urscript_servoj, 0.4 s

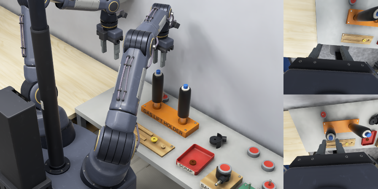R joints -40 61 -20 45 0 85 29, 562 70 262, 0 0 -100, -1 -100 0, 31. L joints -12 15 -7 95 -19 72 11, 442 236 285, 1 0 -100, -1 -100 0, 66. Torso joints 540. Base. Camera -648 -991 1240, 59 56 -58, 70 -72 1
servoj([-0.6979, 1.0631, -0.3462, 0.7851, -0.0053, 1.4917, 0.5061]) # right
rq_move(183) # right
servoj([-0.2096, 0.2670, -0.1170, 1.6638, -0.3373, 1.2574, 0.2005]) # left
rq_move(103) # left
set_torso([0.540])
set_base([0.000, 0.000, 0.0000])

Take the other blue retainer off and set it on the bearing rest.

servoj([-0.6918, 1.0755, -0.3433, 0.8488, -0.0058, 1.4145, 0.5059]) # right
